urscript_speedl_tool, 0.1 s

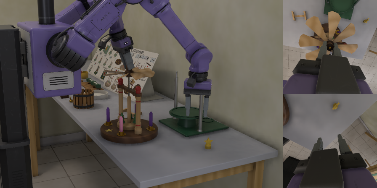R 203 419 1316, 0 100 0, 97 0 -23, 52. L -51 290 1550, 30 94 16, 47 0 -88, 23. Base. Camera 591, 0 26 97, 100 0 0

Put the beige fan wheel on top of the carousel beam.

speedl(in_tool([0.000, 0.000, 0.000, 0.00, 0.00, 0.00]), a=5) # right
rq_move(115) # right
speedl(in_tool([-0.013, -0.005, 0.037, 0.00, 0.00, 0.00]), a=5) # left
rq_move(255) # left
set_base([0.000, 0.000, 0.00])
